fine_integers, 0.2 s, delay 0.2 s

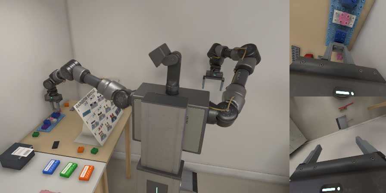R 563 -205 248, 0 0 -100, 0 100 0, 110. L 204 872 68, 0 0 -100, -15 99 0, 31. Base. Camera -839 -133 833, 85 26 -45, 30 -95 1
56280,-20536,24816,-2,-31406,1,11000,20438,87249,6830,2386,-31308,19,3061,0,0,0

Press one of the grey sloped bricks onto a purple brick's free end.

56293,-20509,24814,-7,-31404,0,11000,20516,87330,4938,2384,-31310,8,13,6,0,0
